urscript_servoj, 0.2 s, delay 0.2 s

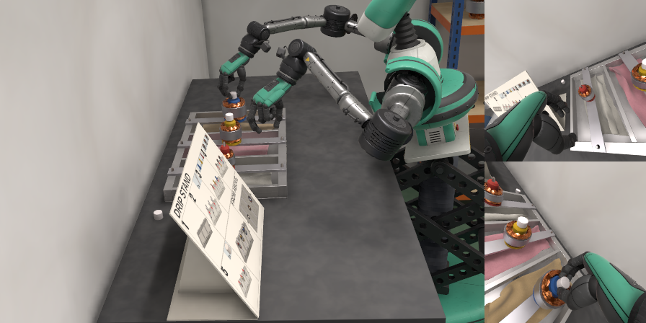R joints 119 20 -94 75 92 -57 19, 646 35 141, 2 2 -100, 78 63 2, 15, tips 15 34 123, 24 63 125, 6 64 124, -10 43 56, -22 42 51. L joints 128 89 -83 130 73 -103 71, 436 372 189, 1 0 -100, -79 -61 0, 39, tips 15 -20 124, 24 -74 126, 6 -74 125, -10 -40 66, -21 -39 59. Torso joints 148. Base. Camera 20 1769 845, 30 -84 -46, -95 -30 -7
servoj([2.0816, 0.3556, -1.6493, 1.3108, 1.5988, -1.0003, 0.3244]) # right
rq_move(216) # right
set_thumb([0.015, 0.034, 0.123]) # right
set_index([0.024, 0.063, 0.125]) # right
set_middle([0.006, 0.064, 0.124]) # right
set_ring([-0.010, 0.043, 0.056]) # right
set_little([-0.022, 0.042, 0.051]) # right
servoj([2.2272, 1.5607, -1.4485, 2.2727, 1.2683, -1.7948, 1.2312]) # left
rq_move(150) # left
set_thumb([0.015, -0.020, 0.124]) # left
set_index([0.024, -0.074, 0.126]) # left
set_middle([0.006, -0.074, 0.125]) # left
set_ring([-0.010, -0.040, 0.066]) # left
set_little([-0.021, -0.039, 0.059]) # left
set_torso([0.148])
set_base([0.000, 0.000, 0.0000])

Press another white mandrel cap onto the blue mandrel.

servoj([2.0751, 0.3543, -1.6510, 1.3087, 1.5954, -0.9957, 0.3239]) # right
rq_move(253) # right
set_thumb([0.018, 0.057, 0.113]) # right
set_index([0.022, 0.051, 0.121]) # right
set_middle([0.006, 0.053, 0.119]) # right
set_little([-0.022, 0.042, 0.050]) # right
servoj([2.2268, 1.5606, -1.4489, 2.2716, 1.2679, -1.7940, 1.2306]) # left
set_index([0.023, -0.073, 0.126]) # left
set_little([-0.022, -0.039, 0.060]) # left
set_base([0.000, 0.000, -0.0005])
